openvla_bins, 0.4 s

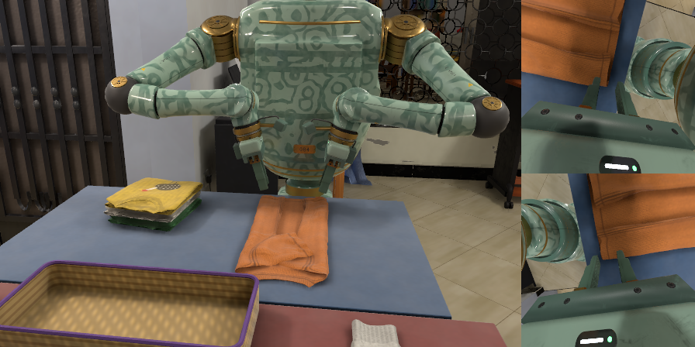R 7 22 1124, 28 92 27, -6 30 -95, 31. L 158 29 1121, -27 89 36, 15 -33 93, 29. Base. Camera 437, 0 -95 -32

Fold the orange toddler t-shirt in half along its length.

134 128 135 132 143 133 72 128 128 128 128 128 128 66 128 128 128
